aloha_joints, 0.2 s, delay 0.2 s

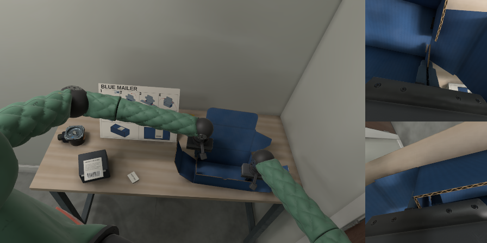R joints 37 56 -62 96 57 -69 24, 715 -416 869, 11 2 -99, -22 97 0, 18. L joints 62 11 -91 84 58 -80 89, 722 -158 919, 7 1 -100, -22 97 0, 2. Torso joints 934. Base. Camera 65 -263 1882, 64 19 -75, 35 -93 7
[1.079, 0.193, -1.593, 1.465, 1.020, -1.400, 1.554, 0.02, 0.639, 0.981, -1.080, 1.669, 1.000, -1.197, 0.423, 0.17, 0.934, 0.000, 0.000, 0.000]

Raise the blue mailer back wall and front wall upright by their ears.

[1.095, 0.188, -1.674, 1.540, 0.831, -1.405, 1.698, 0.00, 0.557, 1.016, -1.038, 1.722, 0.836, -0.947, 0.506, 0.21, 0.934, 0.000, 0.000, 0.000]
